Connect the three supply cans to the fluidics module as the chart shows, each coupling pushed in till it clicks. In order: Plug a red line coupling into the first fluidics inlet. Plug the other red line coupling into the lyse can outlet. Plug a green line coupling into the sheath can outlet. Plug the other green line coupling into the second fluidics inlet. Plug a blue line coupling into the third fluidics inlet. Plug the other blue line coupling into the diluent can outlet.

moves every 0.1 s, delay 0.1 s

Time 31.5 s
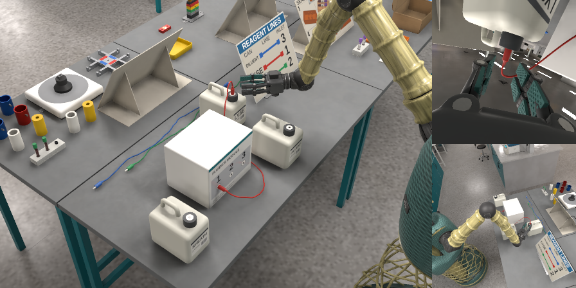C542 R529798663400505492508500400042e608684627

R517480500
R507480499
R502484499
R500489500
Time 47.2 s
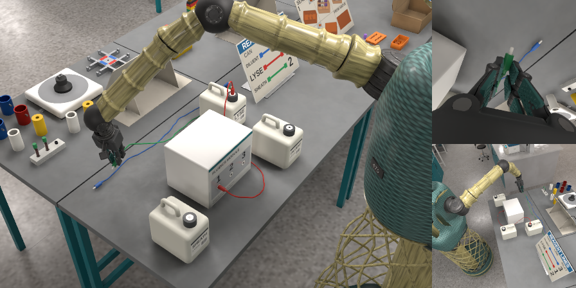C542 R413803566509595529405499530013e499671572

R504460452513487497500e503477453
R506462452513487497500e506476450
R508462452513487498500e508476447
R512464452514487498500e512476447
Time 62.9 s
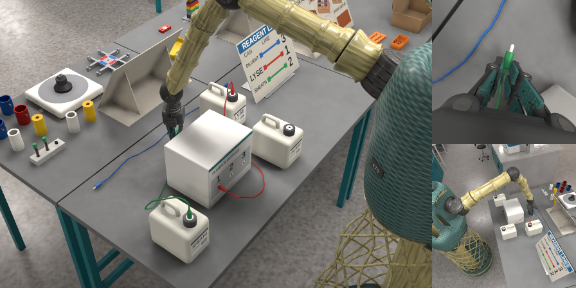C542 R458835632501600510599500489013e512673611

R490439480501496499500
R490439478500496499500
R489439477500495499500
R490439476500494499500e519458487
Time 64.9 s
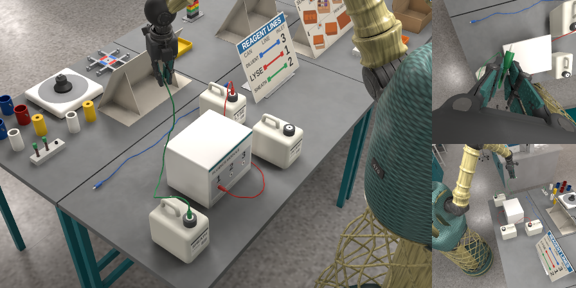C542 R461722566495599511591500541013e561599583

R547527469499489499500
R545538477499490499500
R544543482500491500500e500497492
R543547486500492500500
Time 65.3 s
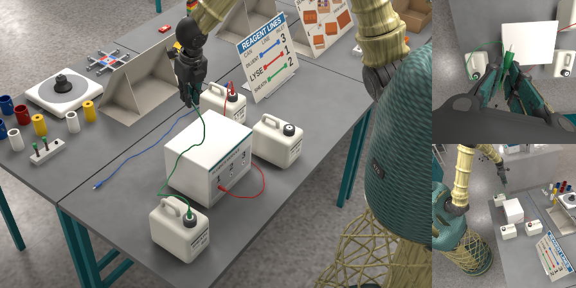C542 R481734554494599510583500555013e568594578

R542549489500492500500
R539551492499492499500
R537552494500493500500e474509472
R536553497500494500500e468512461
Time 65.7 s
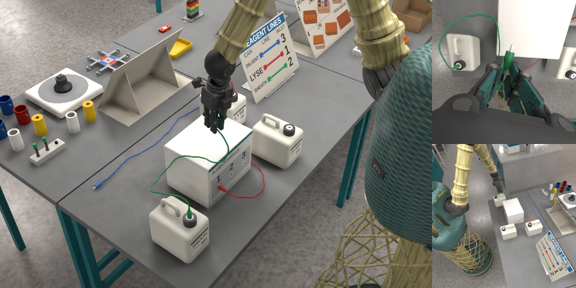C542 R499756551492599509576500565013e563595569

R536554499500494500500e462517447
R534554499500493500500
R532555500500494500500
R530554502500494500500
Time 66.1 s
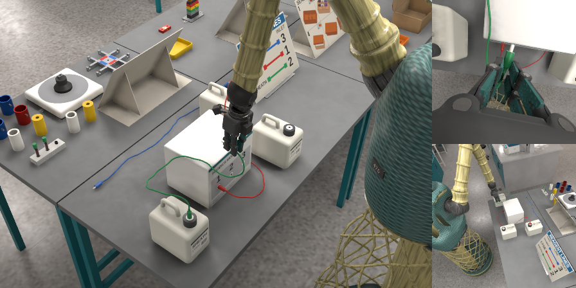C542 R514780551491599509569500572013e547603547

R528553504500495500500e452557434
R526553506500495500500e452562458
R525555508500496500500e451565479
R522554510500497500500e454568487
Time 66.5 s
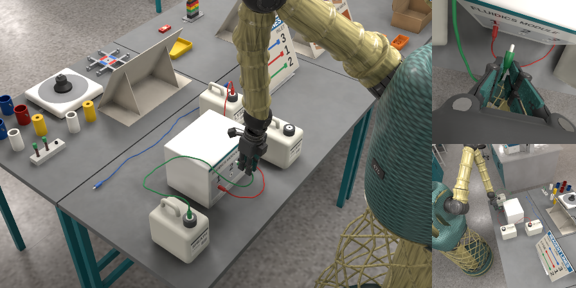C542 R526804553491599508564500577013e526627519

R517551511500497500500e460568488
R511543511e470561492
R505534511501499501500e478547497
R500523510e486530502
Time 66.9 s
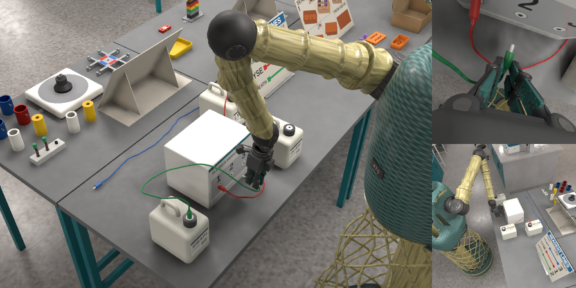C542 R532825558491599507561500579013e509655514

R498513508e492515504
R497505504e497505504
Re499500501
hold
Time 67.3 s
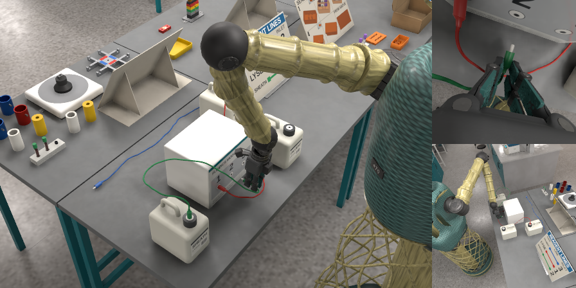C542 R531830561490599508561500579013e504664516

hold
hold
hold
hold
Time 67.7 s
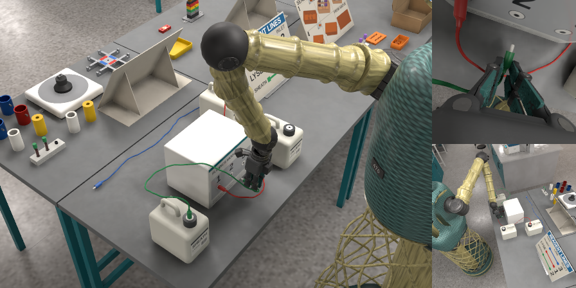C542 R531830560490599508561500579013e504664515

R500500500
hold
hold
hold
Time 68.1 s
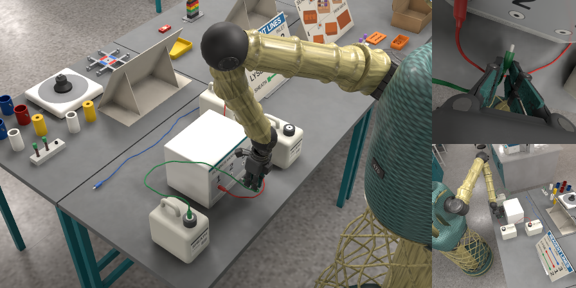C542 R531830561490599508561500579013e504664516

R495499501
R490497503499500499500
R487497505
R487498507
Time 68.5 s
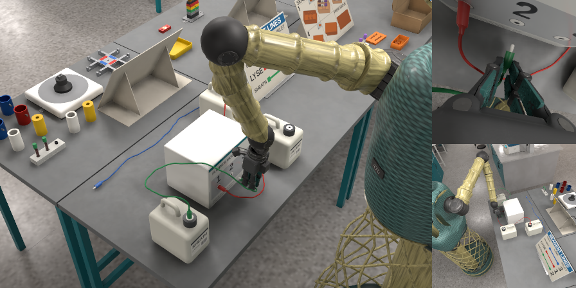C542 R528829561491599507561500579013e504662518

R489498507
R491498505
R493499504
R495500504
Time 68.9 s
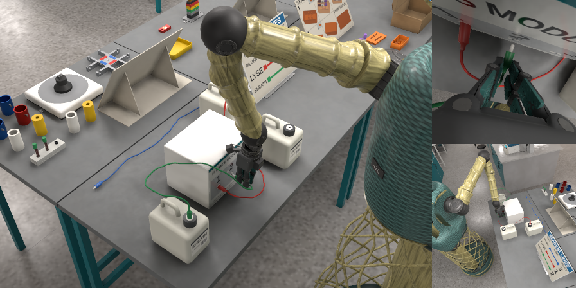C542 R524829564491599507561500579013e504658525

R496500503
R497500502e500501499
Re500501497
hold
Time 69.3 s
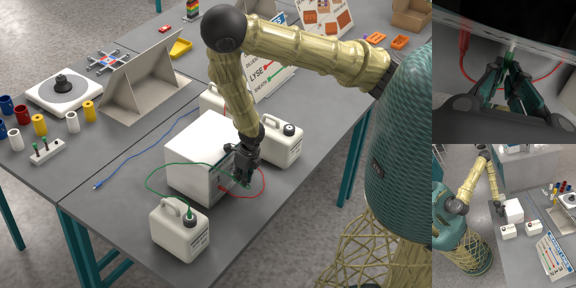C542 R522829565491599507561500579013e504658527

hold
R498500502
R496500504
R495500505
R494500505
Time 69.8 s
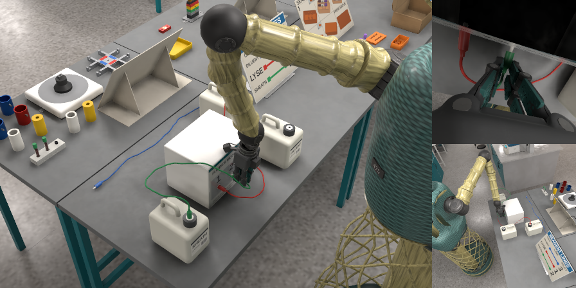C542 R522829565492599507561500579013e504658528

R495500505
R494500505
R494500505
hold
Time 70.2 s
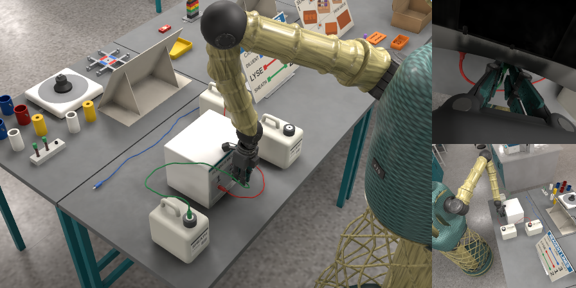C542 R521829566492600506561500580013e504657530

hold
hold
R499500501
R500500500
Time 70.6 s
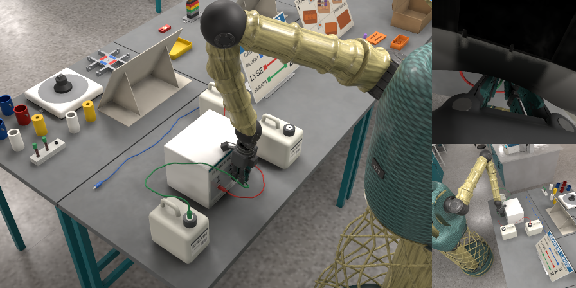C542 R520829567492599506561500579013e504657531

R501500500501500501500
hold
hold
R500499500500500500528
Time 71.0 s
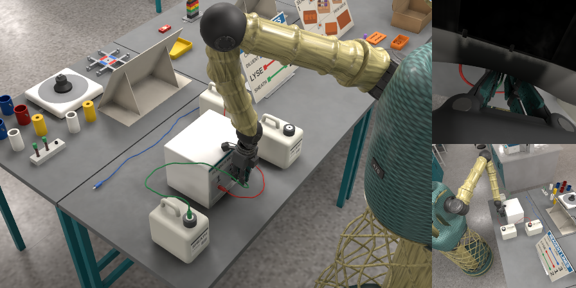C542 R520829567491599507561500579013e504658528

hold
hold
hold
hold
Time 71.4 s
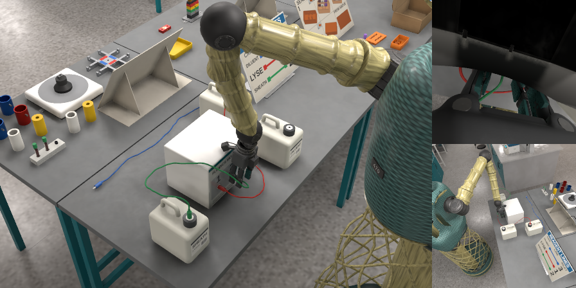C542 R520829567491599507561500579041e504658529

hold
R503492498500500500503
R506481495
R506467492500499500500
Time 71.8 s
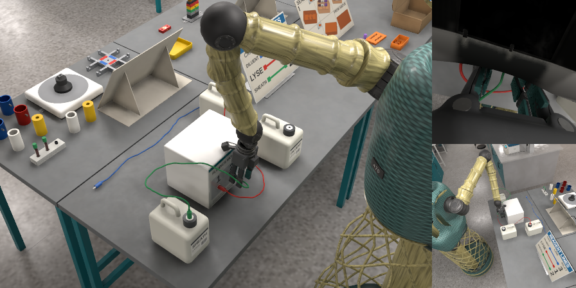C542 R520827566491599507561500579042e504656528

R506456491500497500500
R499448490500492500500e537440506
R491446491500488500500e544437512
R481446493500485499500e548436529
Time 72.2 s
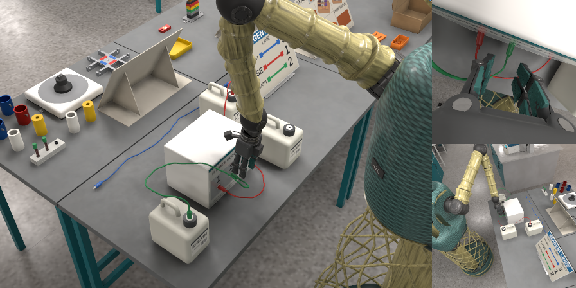C542 R522810563490599506556500583044e516636529

R474448495500482499500e549440552
R466454497500481500500
R459460499500481500500
R453467502500481499500e530485588
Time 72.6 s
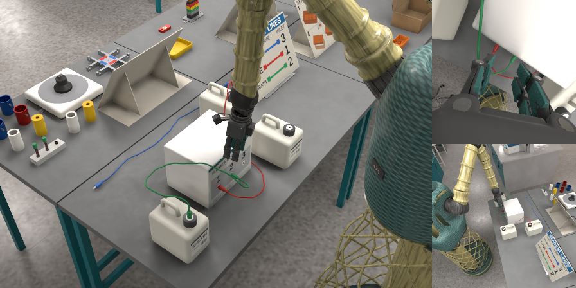C542 R511787560489599504533500594044e536611548

R447474503500481499500
R443482504499482500500
R441490506500482500500
R440498508500482500500
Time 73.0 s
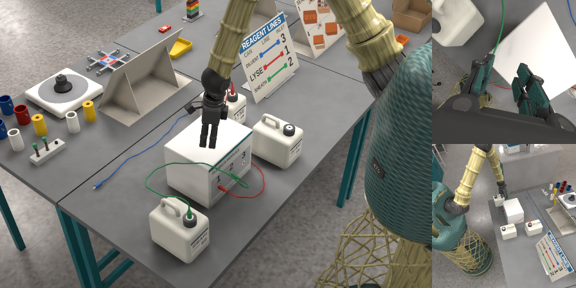C542 R489776561490599501506500600044e544611584

R440505509500483501500e482539544
R440511510500485501500
R442516511500485501500
R443522511500485501500
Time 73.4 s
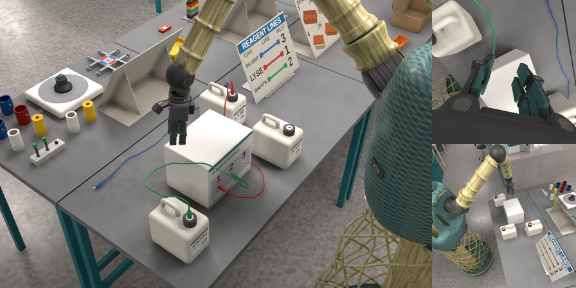C542 R463777564491600498480500598044e536627604

R445526512500486501500
R447529512500486501500e472551512
R448532512500486501500e472553508
R451536512500486501500e473552502
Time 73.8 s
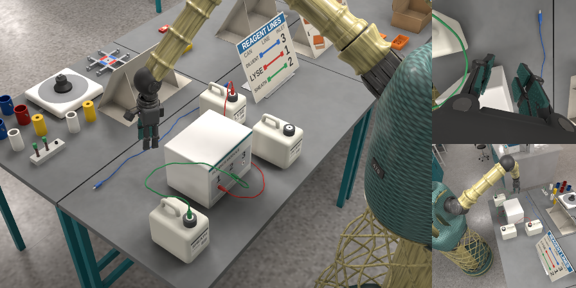C542 R439787569492600496459500591044e524648611

R452538511500486502500e473553497
R455540510500487502500e474554494
R458541510500487502500
R460543510500488502500
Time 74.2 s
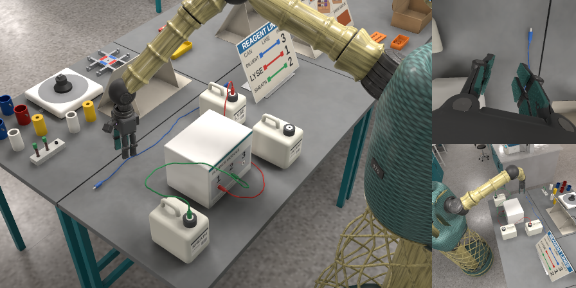C542 R418803575493600494441501581044e512672610

R462546509500489502500e475555477
R466546507501490501500e479551472
R470545506501492502500e481553473
R477541503500495502500e487550478
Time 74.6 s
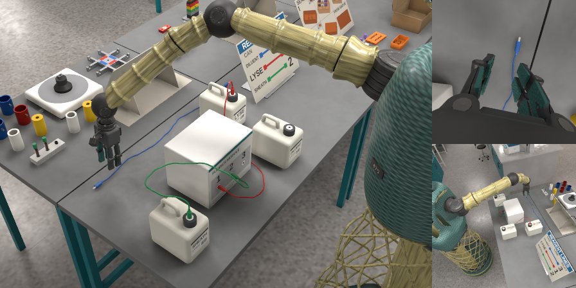C542 R403820579494600492430501571044e503696602

R485536501
R492527500
R497518497
R499509496
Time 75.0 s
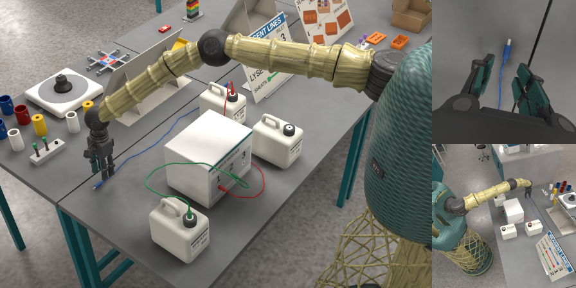C542 R394837582495600492425501566044e499714594

hold
hold
hold
hold
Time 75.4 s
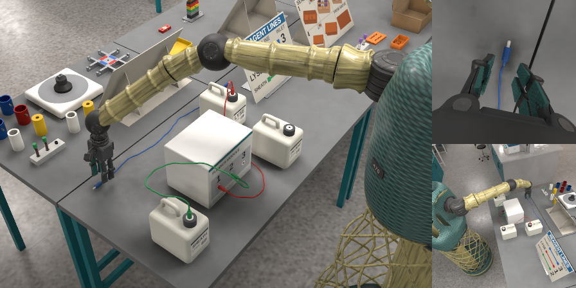C542 R394840581493599492425500566044e498716593

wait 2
R501499498
R501499498500499500500
hold
R500499500
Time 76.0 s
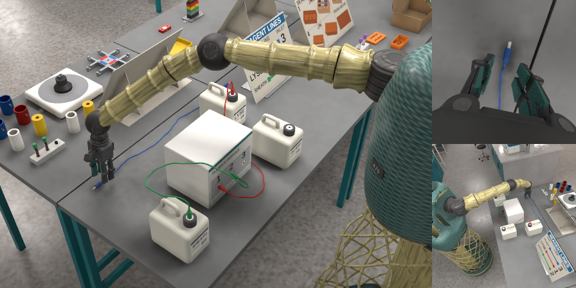C542 R394840581493599492425500566044e498716593

hold
R500500499500499500481
R499502498501496500500
R498504498501494500500
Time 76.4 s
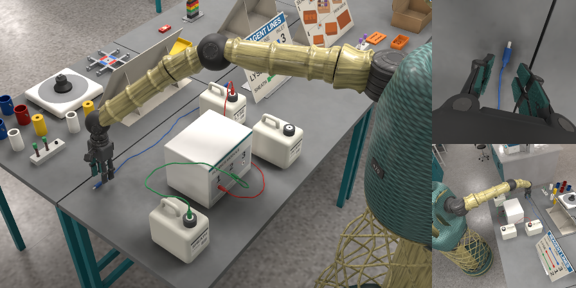C542 R394840581494599492424500565043e498716593

R499507498500496500500
R500509499
R500509500
R500508500
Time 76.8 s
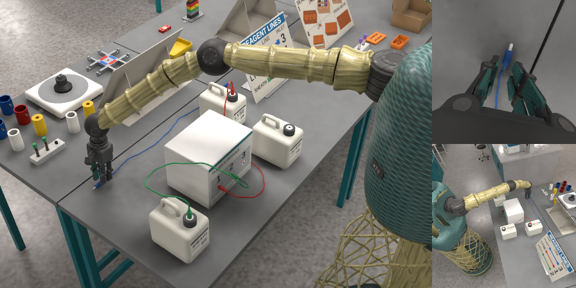C542 R393843581494600492421500561025e498720591

R501506499
R501504499
hold
hold
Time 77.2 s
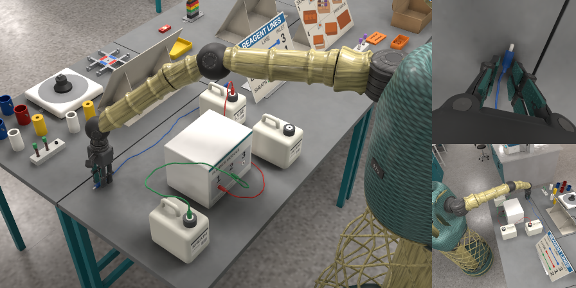C542 R393846581494600492421500561025e498723590

R500501500500500500474
hold
hold
hold
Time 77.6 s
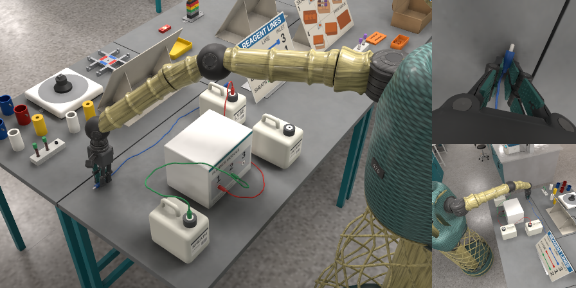C542 R393846580494600492421500561014e498723590

hold
hold
R500491500
R500480499
R501465496500501500500
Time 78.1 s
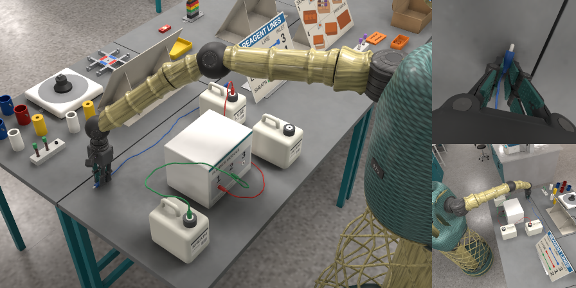C542 R393844581494599492421500561013e498722590

R502454490500503500500
R502444484500505500500e503453509
R503441480500507499500e505452506
R505440478500509499500e506449502
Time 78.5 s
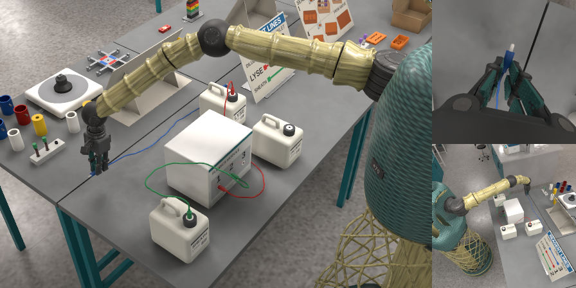C542 R394823576493599492424499565013e499705594

R506439476500510499500e507448499
R508439475500511499500e508450497
R509440475500512499500e511451496
R512442475500511500500
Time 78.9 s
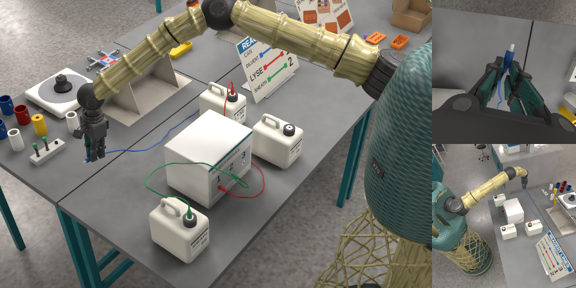C542 R396798566492599494435499576013e502682595

R514441474500511500500
R518443474500512499500
R521443474499512499500
R525446474499512499500e521454495
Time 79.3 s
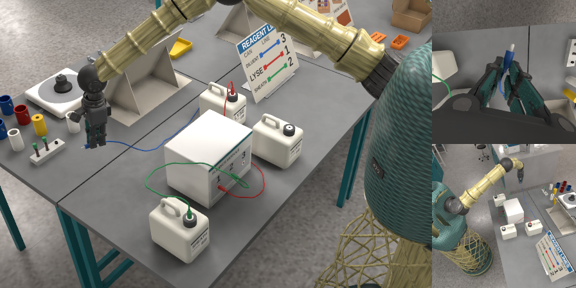C542 R403774556490599495450499586013e508660593

R530447475500513499500e524454494
R535452477500514499500e527453493
R540455477500514499500e530453492
R547461479500515499500e533453492
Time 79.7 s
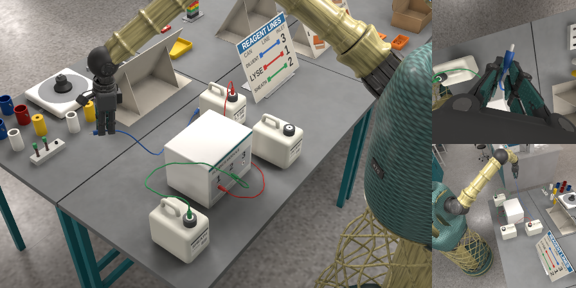C542 R417752546489599496468500595013e519640591

R552470482500515499500
R557479487500515499500
R561489491500515499500
R563500495500515498500e535466492
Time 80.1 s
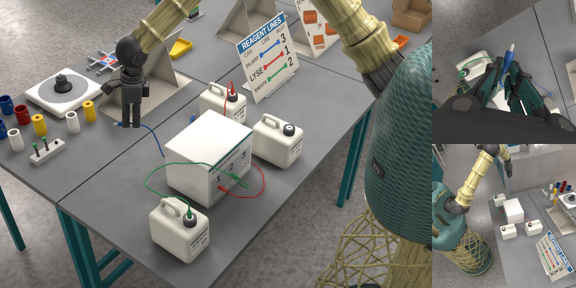C542 R436741541488599499486500599013e535620587

R563508499500514498500e531473493
R561516503500513498500
R559521506500513497500
R558526508500512497500
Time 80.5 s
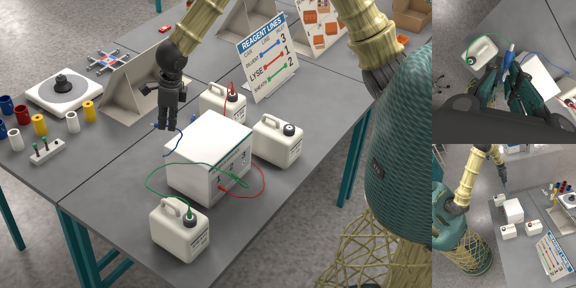C542 R466746541489599501510500600013e549607583

R556529509499511497500e510490489
R554533511499511496500e503495490
R551536513499511496500e497499489
R549539514499510496500
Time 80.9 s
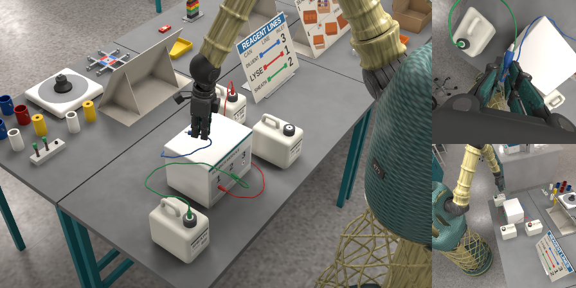C542 R490759546494600501526500596013e554602577

R547539514499510495500
R546540515499510495500
R544541516498509496500
R543544517498509496500
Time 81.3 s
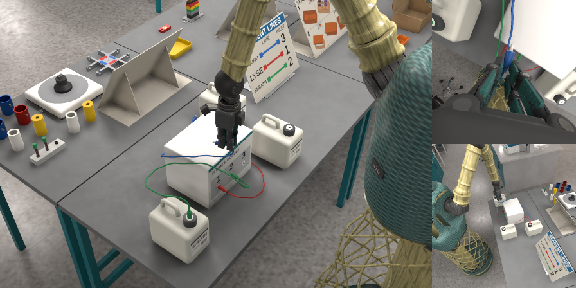C542 R510776553500600500541500591013e548604571

R542545519498509496500
R539546519499509497500
R538547519500508498500
R535548519501507500500
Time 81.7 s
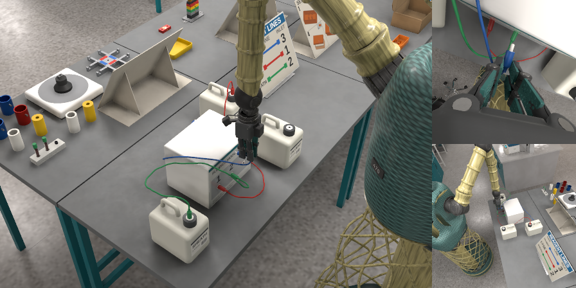C542 R527797562504600497553500585013e532616567

R532547519501506502500
R528546520503505504500e454562484
R522544520505504506500e459564490
R515538518506502507500e466559487
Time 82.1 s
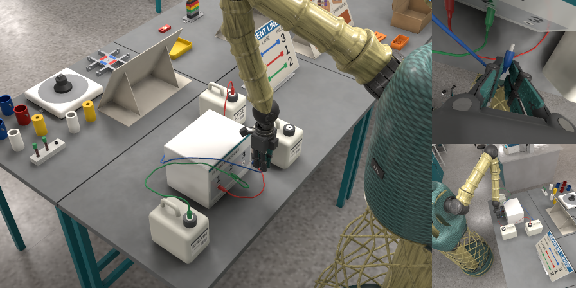C542 R540817571500600499560501580013e512640560

R508531514506500506500e473551481
R502521509505499505500e482537483
R499513505503500503500e490523488
R498506502502500502500e496510493
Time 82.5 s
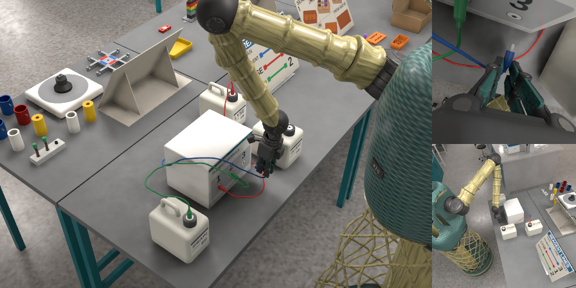C542 R543829576492599506561500579013e500661554

Re499503496
hold
hold
hold
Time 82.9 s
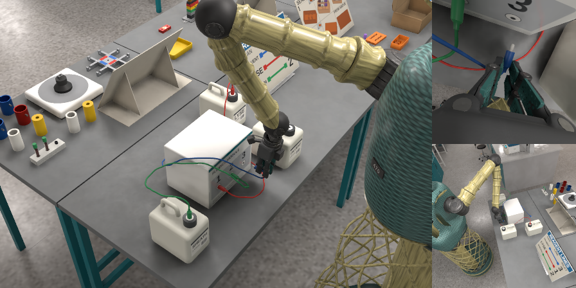C542 R542830577490599507561500579013e499664553

hold
hold
R500501500
hold
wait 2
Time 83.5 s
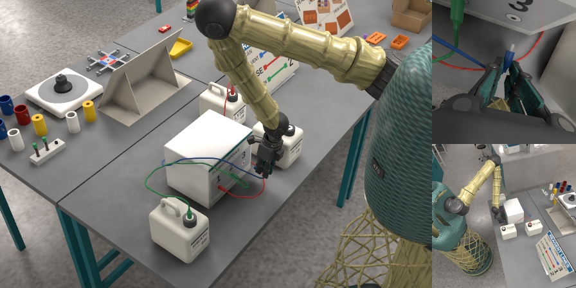C542 R542830577490599507561500579013e499664553

R496499501
R491497502499499499500
R487497502
R487497503
R489498504
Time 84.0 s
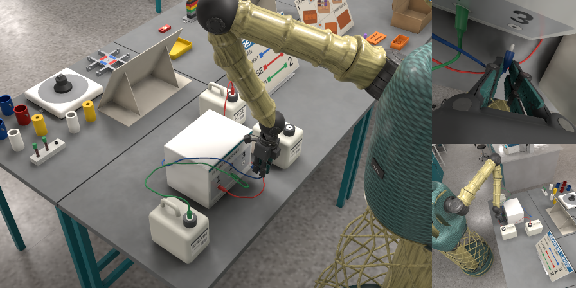C542 R538829577491599506560500580013e501661555

R491499505
R493500505
R495500505
R496499503
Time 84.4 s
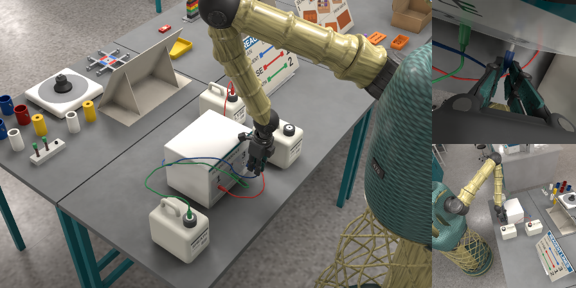C542 R534829579491599506560500580013e502658558

R497499502
hold
R498500502
hold
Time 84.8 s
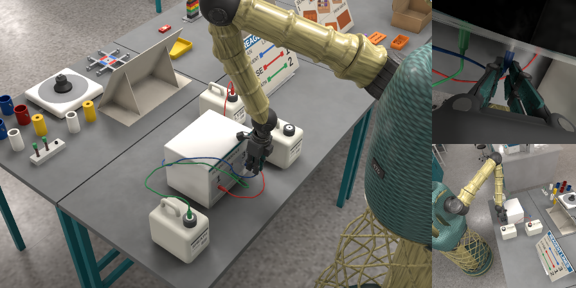C542 R533829580492599506560500580013e502658559

hold
R497500502
R496500504
R494500505
R494500505
